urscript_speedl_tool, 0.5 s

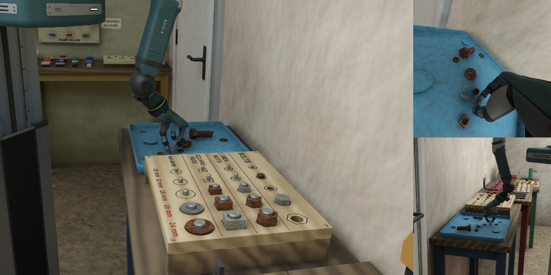R -88 455 1235, -7 100 4, 92 5 39, 4, tips 15 33 124, 16 61 125, 7 44 66. Base. Camera 486, 1 32 95, 100 -5 0

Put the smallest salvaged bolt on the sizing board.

speedl(in_tool([-0.006, -0.002, -0.076, -0.14, 0.21, 0.29]), a=5)
rq_move(255)
set_thumb([-0.001, -0.012, 0.004])
set_index([-0.003, 0.013, 0.004])
set_middle([0.000, 0.000, 0.004])
set_base([0.000, 0.000, 0.000])
